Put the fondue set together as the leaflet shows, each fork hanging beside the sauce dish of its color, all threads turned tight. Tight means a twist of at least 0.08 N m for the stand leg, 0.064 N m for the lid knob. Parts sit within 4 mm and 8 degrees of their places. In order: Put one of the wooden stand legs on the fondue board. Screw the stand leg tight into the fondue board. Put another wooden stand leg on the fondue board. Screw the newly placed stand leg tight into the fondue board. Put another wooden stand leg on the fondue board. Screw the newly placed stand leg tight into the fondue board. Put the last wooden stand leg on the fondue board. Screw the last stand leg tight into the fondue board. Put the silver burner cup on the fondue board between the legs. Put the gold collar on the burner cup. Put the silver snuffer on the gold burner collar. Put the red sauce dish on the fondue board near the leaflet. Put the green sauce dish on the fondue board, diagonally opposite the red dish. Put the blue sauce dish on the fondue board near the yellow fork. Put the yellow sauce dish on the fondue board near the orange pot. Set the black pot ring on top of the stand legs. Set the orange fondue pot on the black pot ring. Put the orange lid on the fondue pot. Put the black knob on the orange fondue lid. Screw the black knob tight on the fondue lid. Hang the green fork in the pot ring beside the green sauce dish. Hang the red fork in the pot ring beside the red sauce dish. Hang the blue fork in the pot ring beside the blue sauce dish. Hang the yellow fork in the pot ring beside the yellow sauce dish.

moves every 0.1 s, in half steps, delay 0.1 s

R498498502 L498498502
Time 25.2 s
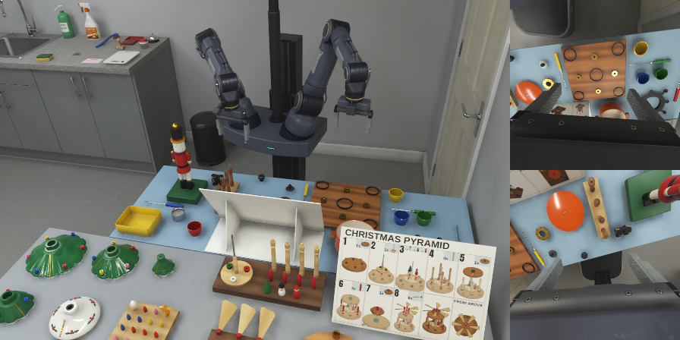C535 R466721621500600500411500546110e443646694 L579709600500600500589500454110e574640678

R492500510 L489498505
R483502522 L475500506
R465506545 L446504508
R446516568 L414512511500502500460
R429528584 L390522513500502500460
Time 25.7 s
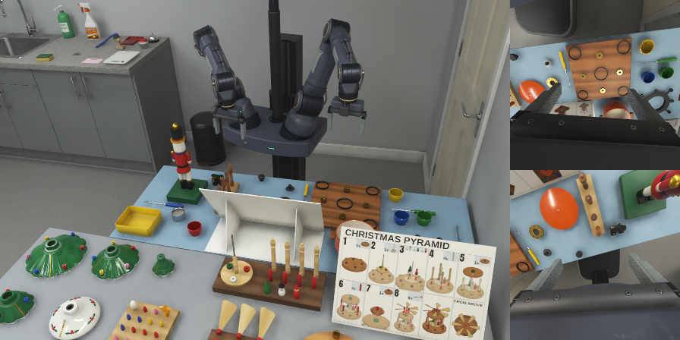C535 R460722627500600500411500546110e440645699 L571711601500600500589500454104e574640678

R424534591 L382530514500502500460
R423540595 L378536513498502500460
R425544593 L380538513498502500469
R421548596 L376542514
R421548596 L376542514
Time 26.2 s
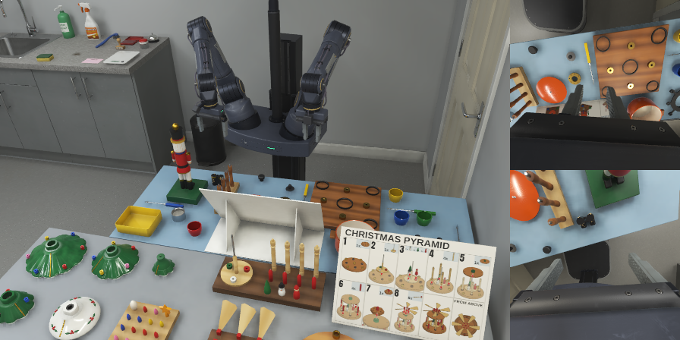C535 R440733652500600500411500546110e432641720 L538720604501600500588499452037e574641672

R425548593 L378542513500502502500
R425548593 L380542513
R423548593 L380544513
R423546595 L378544513
R425544595 L380542513500502502500
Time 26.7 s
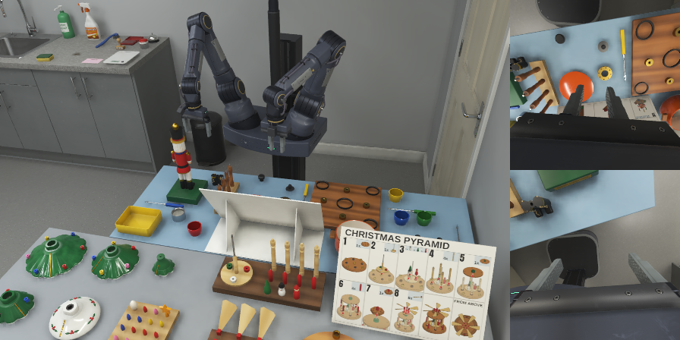C535 R421745675500600500411500546110e431641737 L508731607501600500587500451037e565644653

R423542593 L382540512
R425538593 L378540513498502500500
R430530588 L378536513498502500500
R444518568 L386530511e410540457
R463506543 L392524510500502502500
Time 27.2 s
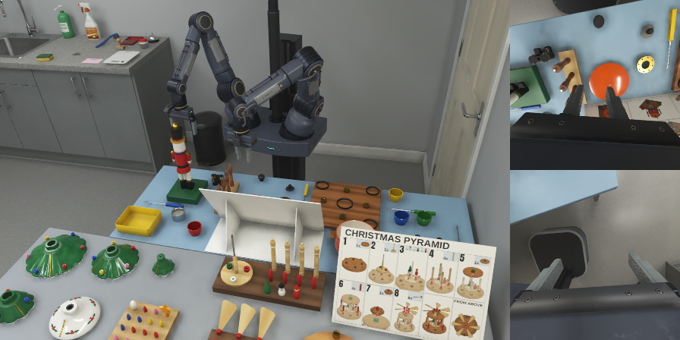C535 R399757702501600500411501546110e432641744 L471743611501600500587499450037e542652636

R481500523 L415516507
L444508505
L472500502
hold
L502498500
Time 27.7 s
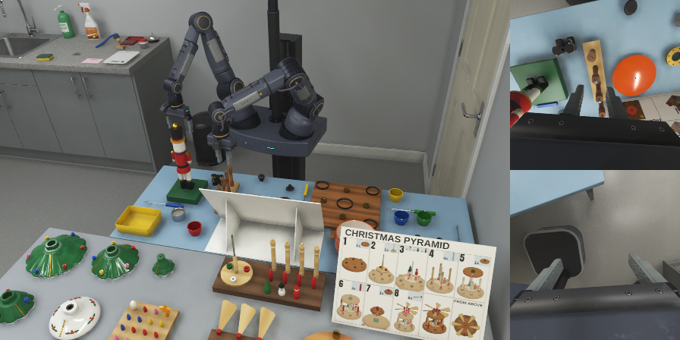C535 R395758706500600500411500546110e432641744 L454746613501600500586500449037e525660631

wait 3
R502498502
L504496501
hold
R502498502 L504498501
hold
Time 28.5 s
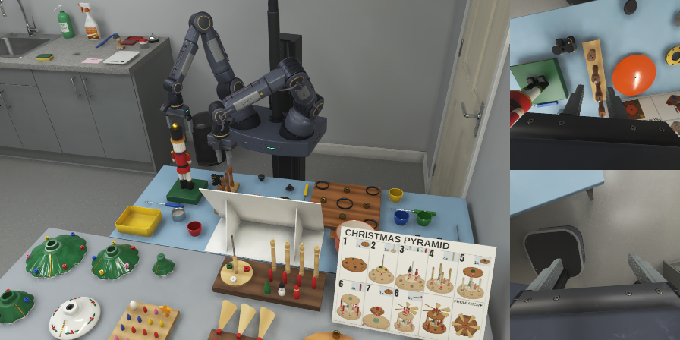C535 R395758706500600500411500546110e432641744 L454746613500600500586500449037e525660631

hold
R502498502 L502512502
L502530500498500500500
L502554500
L504570499
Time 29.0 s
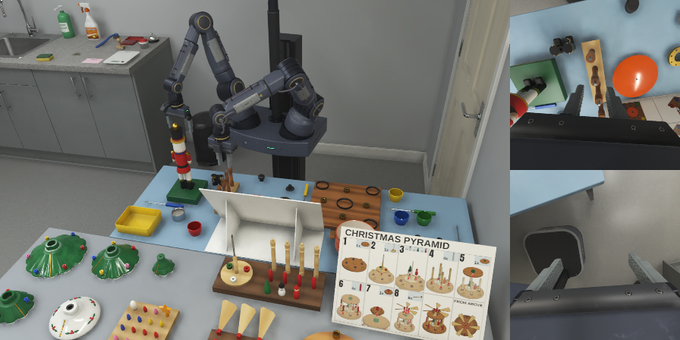C535 R395757706500600500411500546110e432641744 L454751613500600500586500449037e525661631

L504570501
L502556502
L502538502
L502526502500500500464
L500512502
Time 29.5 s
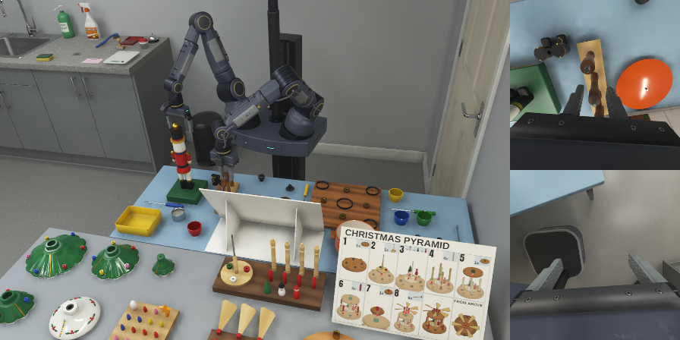C535 R395757706500600500411500546110e432641744 L455766613500600500586500449037e520666627

L500502500
hold
hold
hold
L502496502
L502486502
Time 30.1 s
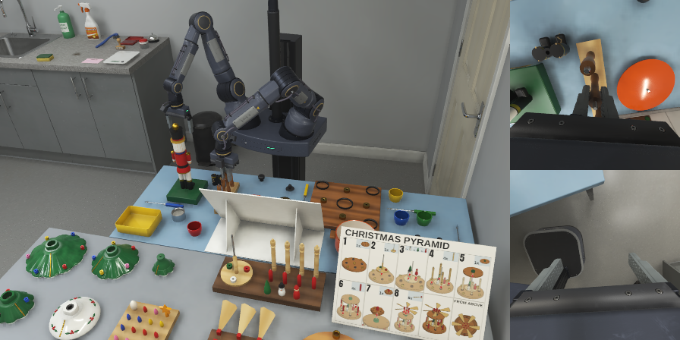C535 R395757706500600500411500546110e432641744 L455767612500600500586499449017e519667627

L504474501
L510464500500488502500
L524462497500474500500
L557462487500450500500e546470514
L587464478500426500500e568460520
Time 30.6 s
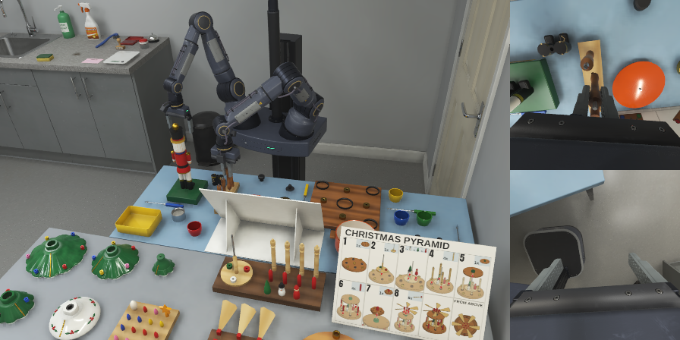C535 R395757706500600500411500546110e432641744 L457761612500600500590500457017e523663629

L615470472500410500500
L624476470500404500500
L630482469500398500500
L630486469500396500500
L630488469500398500500
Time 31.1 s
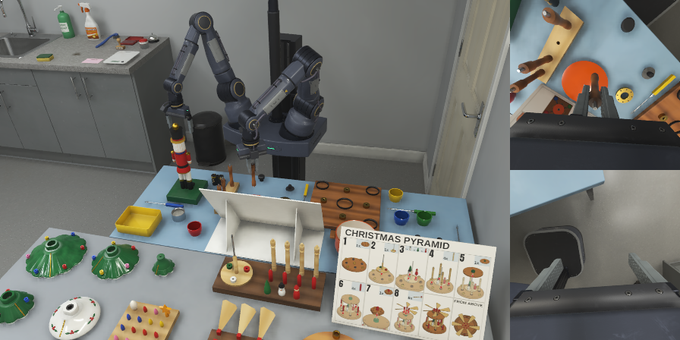C535 R395757706500600500411500546110e432641744 L487753604500600499592500539017e543651638

L631488470500398500500
L631490470500400500500
L630494469500398500500
L632496468500396500500
L630496469500398500500
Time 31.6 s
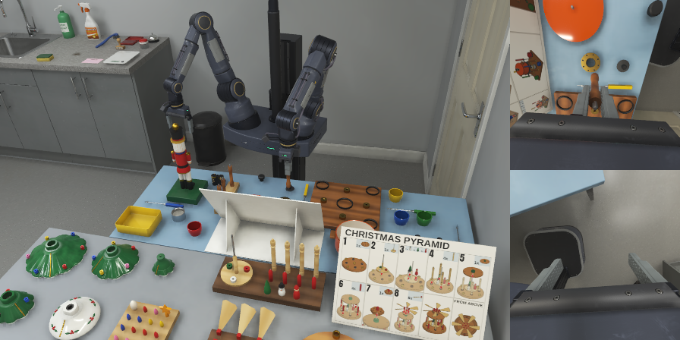C535 R395757706500600500411500546110e432641744 L522751595500600500519500598017e557645648

L630496469500400500500
L630500469500400498500
L632502466500396498500e520508489
L630504469500398500500
L631506470500398500500
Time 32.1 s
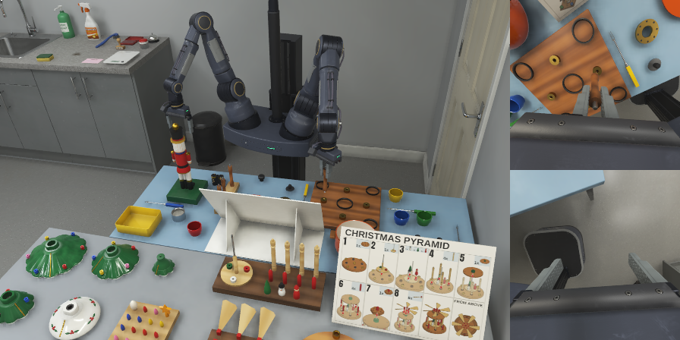C535 R395757706500600500411500546110e432641744 L557751586500600500430500571017e564646649

L625510472500402498500
L613518473500410498500
L598522478498422498500
L566522485498446500500
L537518492500468500500
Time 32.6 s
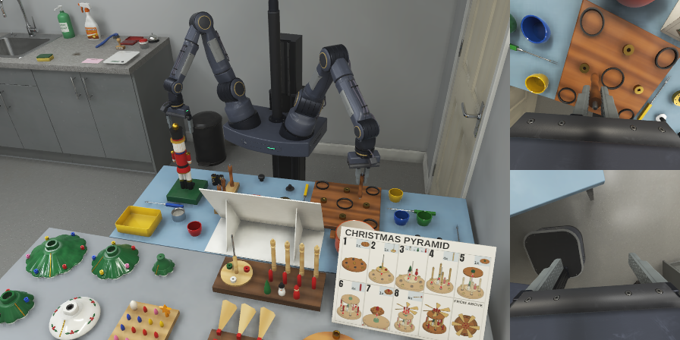C535 R395757706500600500411500546110e432641744 L589755578500600500400500491017e566652639

L516510498500486498500
L504500501
hold
L500498502500500500500
L498500502
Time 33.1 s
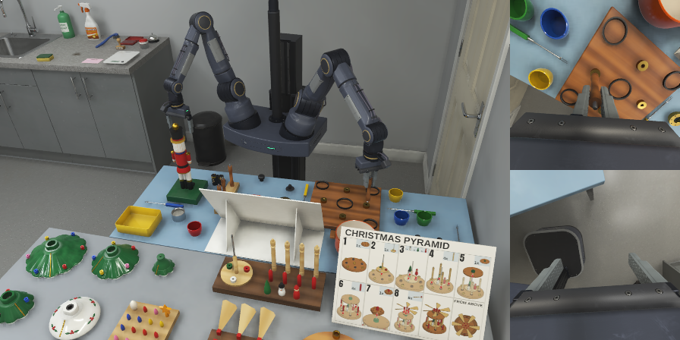C535 R395757706500600500411500546110e432641744 L595758577500600500403500476017e567655636

L498510502500500502500
L497518505
L497522505502500502500
L498520502
L500512502500500500500
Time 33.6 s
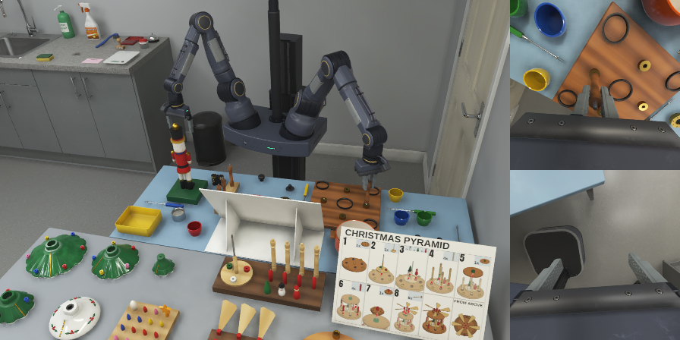C535 R395757706500600500411500546110e432641744 L594762577499600501403499476017e567656634

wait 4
L498500500
L496500501
hold
hold
L496500501498548500500
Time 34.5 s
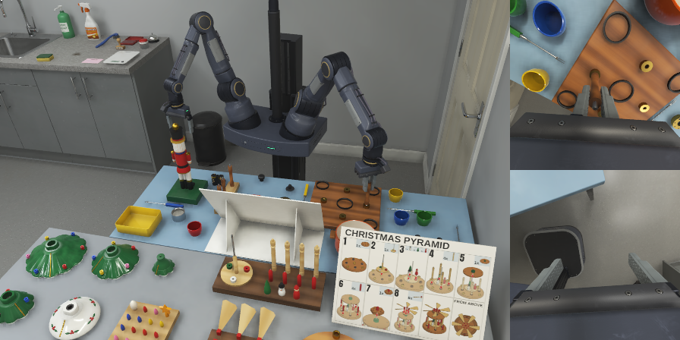C535 R395757706500600500411500546110e432641744 L594763577499600501403500476017e567657633

L496500501498594500500
L496500501498610502500
L494500501498614502500
L494500501498614502500
L494500501498616502500e530502514
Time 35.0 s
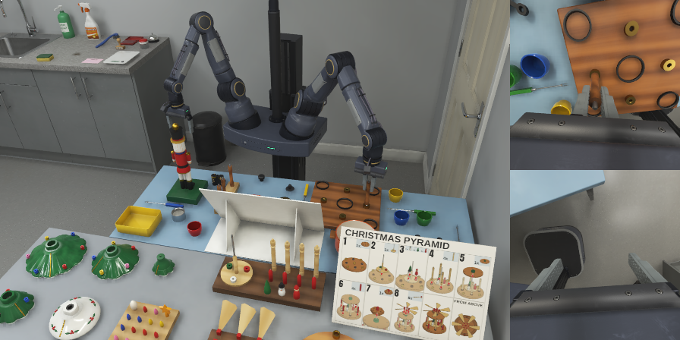C535 R395757706500600500411500546110e432641744 L594763577500600501418500558017e571657635

L494500501498614502500
L492500502498612502500
L492500502500614502500
L493500504500612502500
L493500504501614504500
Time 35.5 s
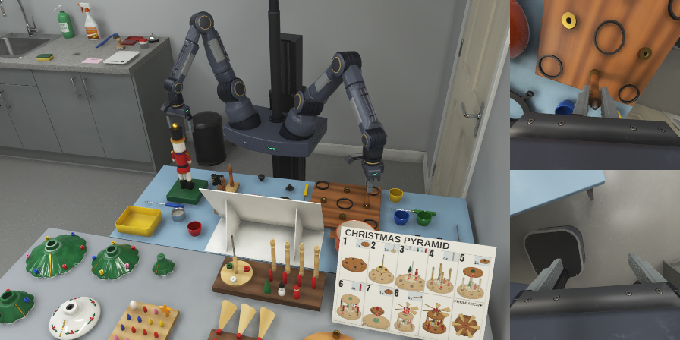C535 R395757706500600500411500546110e432641744 L595763577501600500511500599017e578658638

L493500504501612504500
L493500504500612502500
L493500504500612502500
L493500506500616502500e525508509
L495500505500614502500e527508510
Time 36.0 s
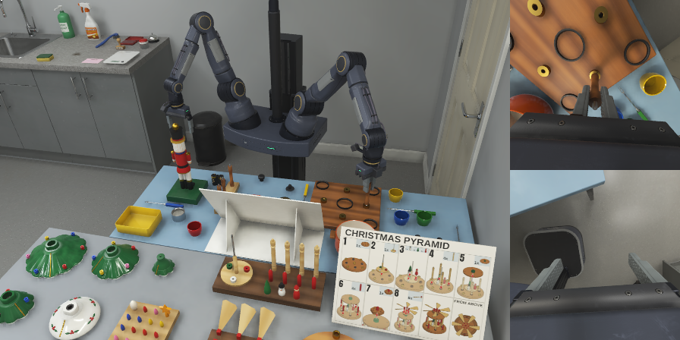C535 R395757706500600500411500546110e432641744 L594763577500600500587500549017e582659639

L495500505500614502500
L495500505500612502500
L495500505500614502500
L495500505500612502500
L495500505500616502500
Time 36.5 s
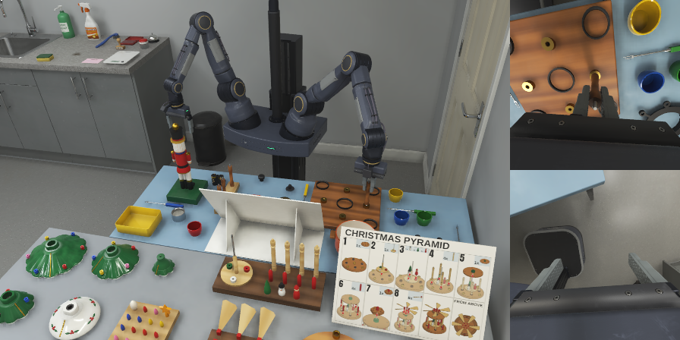C535 R395757706500600500411500546110e432641744 L594763577500600500580500440017e588660641

L497500505500612502500
L497500505500614502500
L497500505500612502500
L497500505500614502500e526514508
L497500503500614502500
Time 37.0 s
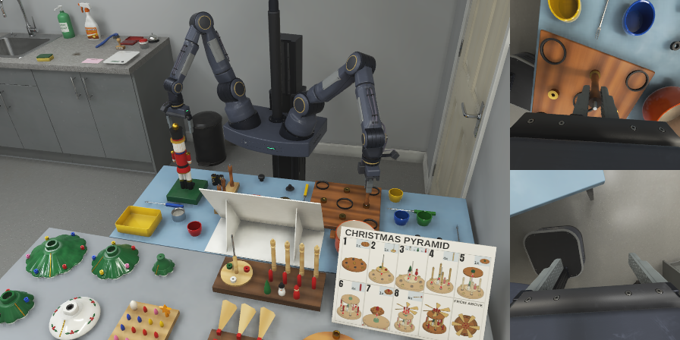C535 R395757706500600500411500546110e432641744 L594763577500600500487500401017e593662643

L497500503500614502500
L497500503500612502500
L497500503500612502500
L497500503500606502510
L497500503500568502509
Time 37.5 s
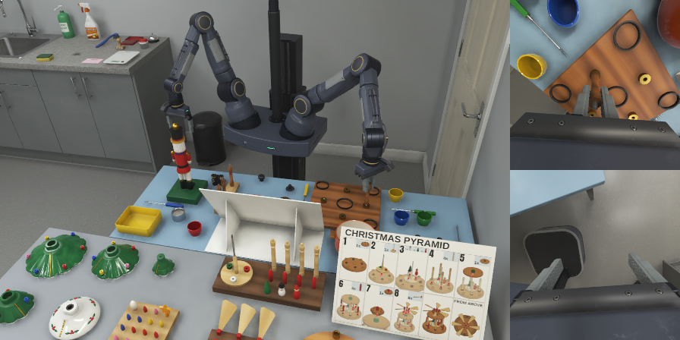C535 R395757706500600500411500546110e432641744 L594763577500600500408500462017e598666645

hold
hold
L500498502500492502500
L500498502500454500500
L500500502500412500500
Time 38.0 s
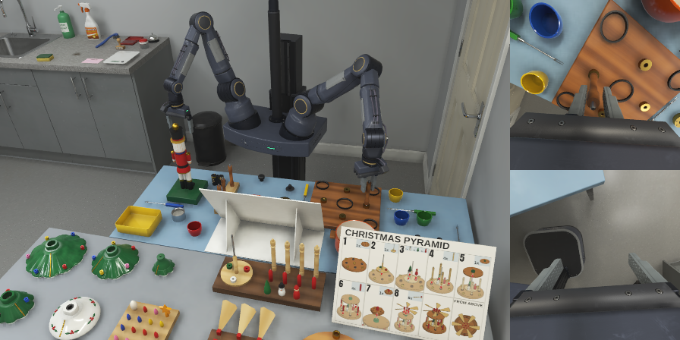C535 R395757706500600500411500546110e432641744 L594763577499600501404499474026e600667645

L498498502500394500500e487492495
L500496502502388500500
L500498502502386500500
L500498502500388498500
L498498502500388498500
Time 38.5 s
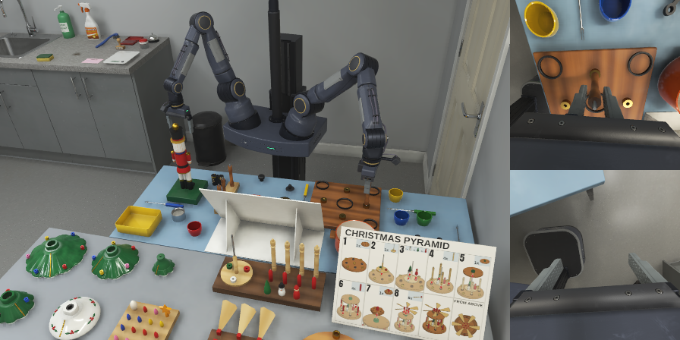C535 R395757706500600500411500546110e432641744 L594763577499600501461500408026e595664644

L498498502500388500500
L500498502502388500500
L502498502502388500500
L500498502500390500500
L500498502500390498500e487494497
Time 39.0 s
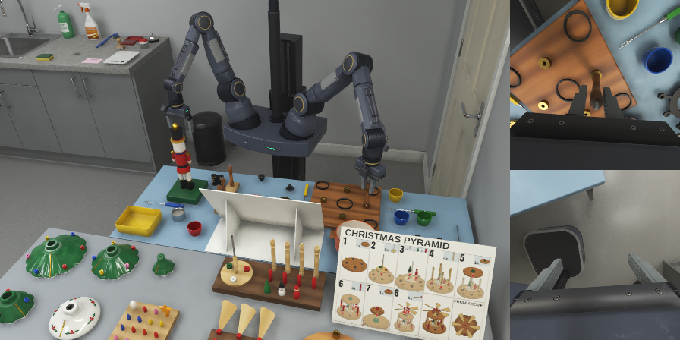C535 R395757706500600500411500546110e432641744 L594763577499600501569501428026e589661642

L498498502502390500500
L500498502500388500500
L500498502500390500500
L500498502502390500500
L500498502502386500500
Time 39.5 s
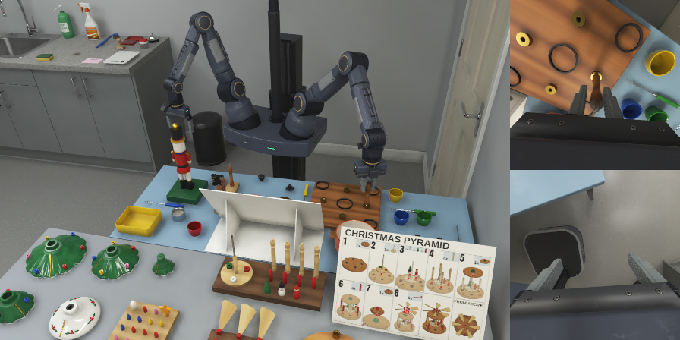C535 R395757706500600500411500546110e432641744 L594763577499600500599501513026e585659640

L498498502500390498500
L500498502500390498500
L500498502500390500500
L500498502500388500500e487498495
L500498502500388500500
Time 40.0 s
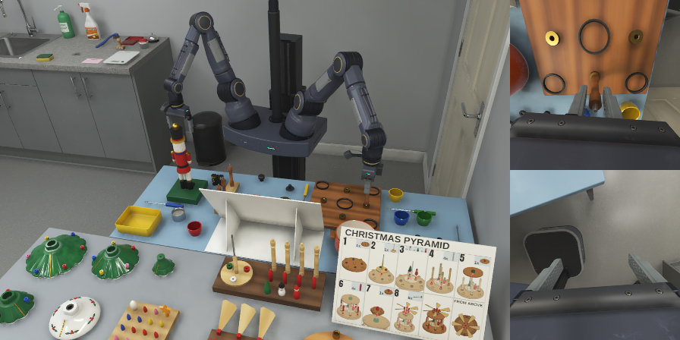C535 R395757706500600500411500546110e432641744 L594763577499600501537500593026e579658638

L501498504500388500500
L498498502500390500500
L498498502502390500500
L500498502502388500500
L500500502500388498500
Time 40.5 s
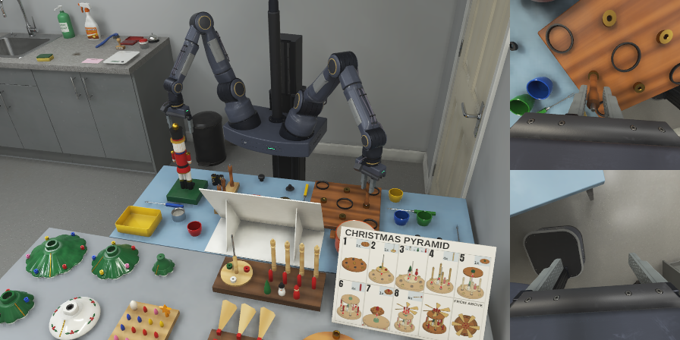C535 R395757706500600500411500546110e432641744 L594763577499600501429499571026e574657636

L500500502500388498500
L500498502500388500500e482500492
L500498502500396500474
L500498502500436500500
L500498500500478500500
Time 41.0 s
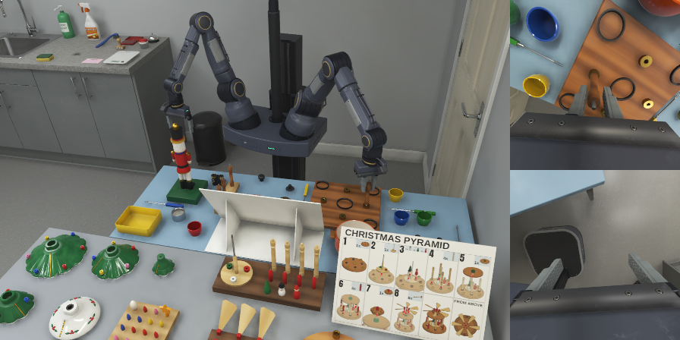C535 R395757706500600500411500546110e432641744 L594763577499600500402499480026e568657634

hold
hold
hold
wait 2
L497500503500548500500
L497500503500596500500
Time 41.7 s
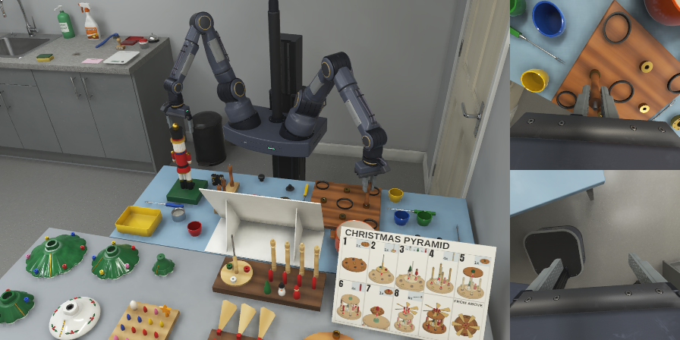C535 R395757706500600500411500546110e432641744 L594763577499600501403499475017e567657633

L497500503500614502500
L496500501498612502500
L494500501498614502500
L494500501498616502500
L494500501500612502500
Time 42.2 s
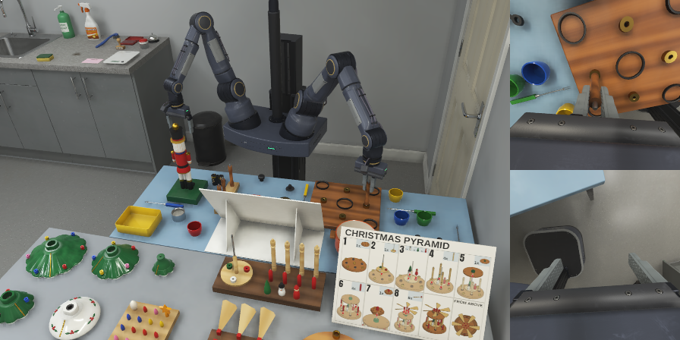C535 R395757706500600500411500546110e432641744 L594763577500600501425500567017e573657635

L495500503500614502500
L495500503500614502500
L495500503500616502500
L493500504501616504500
L493500504501614504500
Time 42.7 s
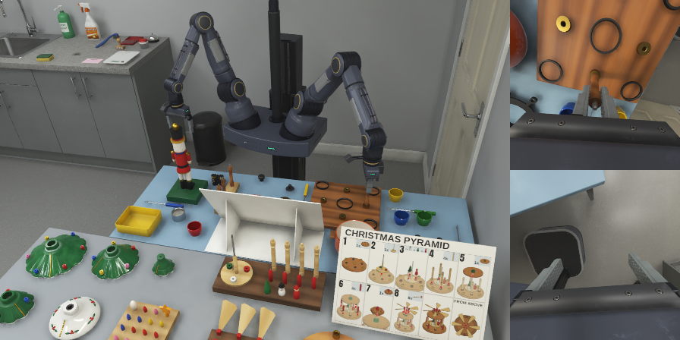C535 R395757706500600500411500546110e432641744 L594763577501600500521500598017e578658638

L493500504500614502500
L495500505500614502500
L495500505500616502500e526506508
L495500505500614502500
L495500505500614502500
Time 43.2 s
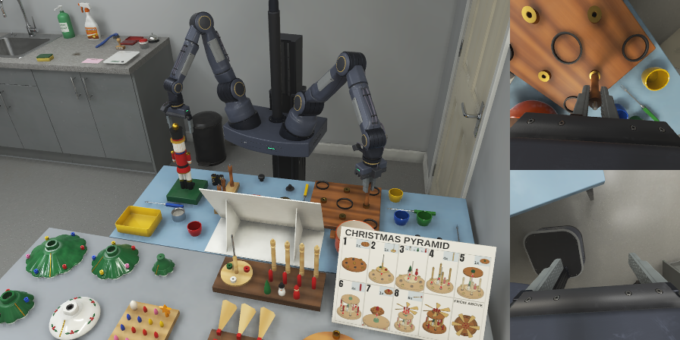C535 R395757706500600500411500546110e432641744 L594763577500600500595500530017e583659640

L495500505500614502500
L495500505500612502500
L495500505500616502500
L495500505500616502500
L497500505500616502500
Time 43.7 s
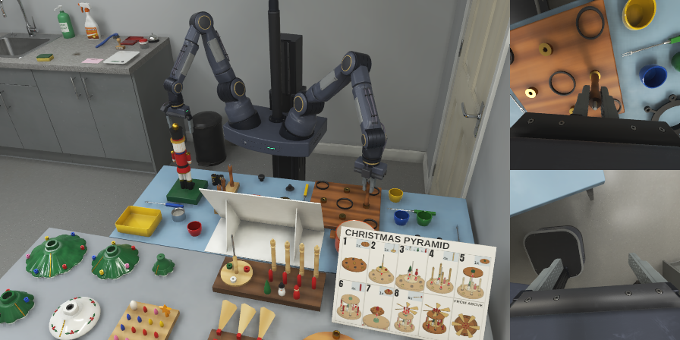C535 R395757706500600500411500546110e432641744 L594763577500600500574500432017e588661641

L497500505500614502500e526514508
L497500505500614502500
L497500505500612502500
L497500503500612502500
L497500503500616502500
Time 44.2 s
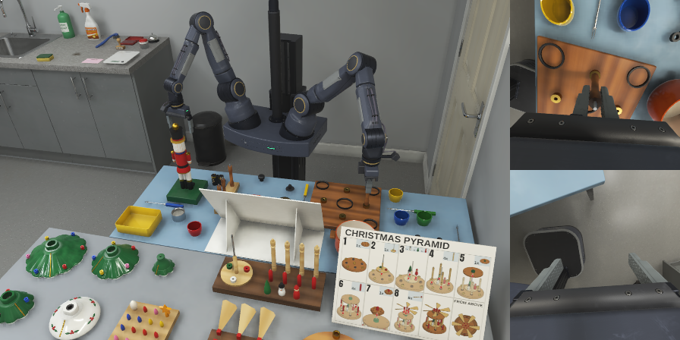C535 R395757706500600500411500546110e432641744 L594763577500600500477500403017e594663643

L497500503500614502500
L497500503500612502500
L497500503500604502510
L497500503500568502509
L497500503500526502500
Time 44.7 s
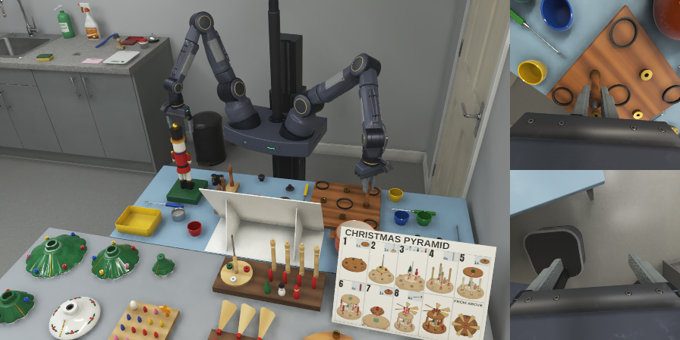C535 R395757706500600500411500546110e432641744 L594763577500600500405500470017e598666645

hold
L500498502500494500500
L500498502500454500500
L498498502500412500500e489494496
L500496502500392500500
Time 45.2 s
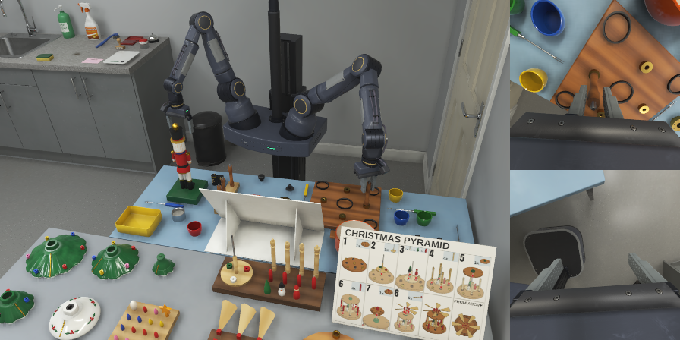C535 R395757706500600500411500546110e432641744 L594764577499600501406500467026e598666645

L500498502500388500500
L500498502502390500500
L500498502502388500500
L500498500500388498500
L500498502500390498500
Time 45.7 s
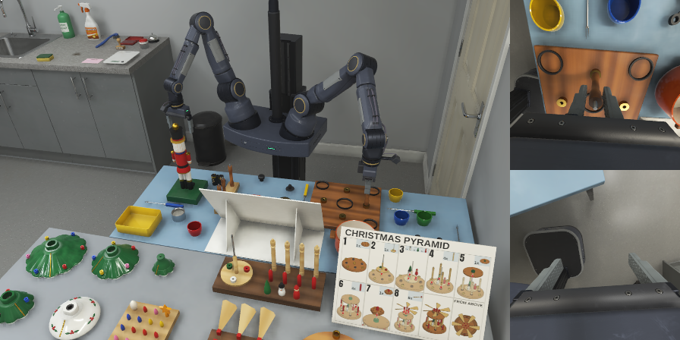C535 R395757706500600500411500546110e432641744 L594764577499600501481501402026e593663643

L498498502502390500500
L498498502500390500500
L500498502500390500500e489494496
L500498502502390500500
L500498502502388500500
